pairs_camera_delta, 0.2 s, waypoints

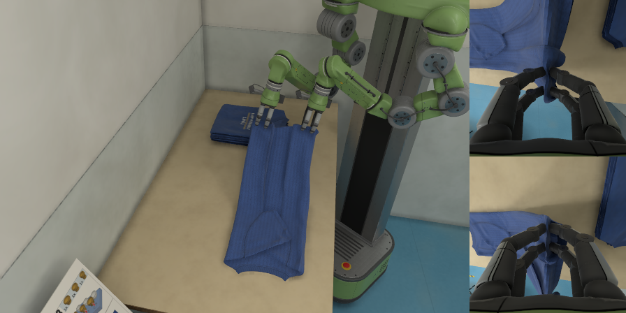R 109 -133 1615, -25 84 48, 17 -46 87, 0, tips 19 -8 146, 18 8 146, -18 8 147, -18 -8 147. L 285 -112 1589, -25 84 49, 17 -46 87, 2, tips 19 9 146, 18 -10 146, -18 -10 146, -18 9 145. Base. Camera 1130, 1 -79 -61

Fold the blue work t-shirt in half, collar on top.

R: position x=-2 y=-11 z=-16 rotation rx=-1.0 ry=-1.2 rz=+1.6 grip=+1 thumb thumb_x=-1 thumb_y=+25 thumb_z=-16 index index_x=+0 index_y=-39 index_z=-26 middle middle_x=+0 middle_y=-40 middle_z=-28 ring ring_x=+0 ring_y=+37 ring_z=-26 | L: position x=-1 y=-11 z=-15 rotation rx=-1.1 ry=-1.2 rz=+1.4 grip=-2 thumb thumb_x=+0 thumb_y=-25 thumb_z=-15 index index_x=+0 index_y=+37 index_z=-23 middle middle_x=+0 middle_y=+35 middle_z=-22 ring ring_x=+0 ring_y=-33 ring_z=-21 | base forward=+0 left=+0 turn_left=+0.0
